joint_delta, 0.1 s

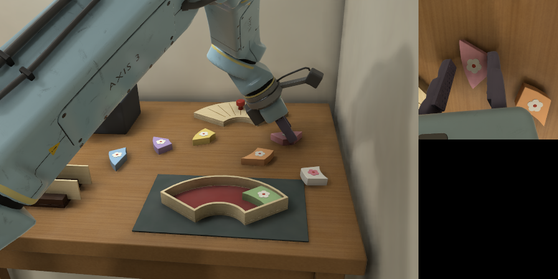R joints 39 55 31 86 -90 60 -87, 632 -304 25, 10 -50 -86, -98 -19 0, 42. Torso joints 514. Camera -90 -276 403, 87 15 -47, 15 -99 -5

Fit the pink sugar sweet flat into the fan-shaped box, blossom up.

R500501499500500499501488
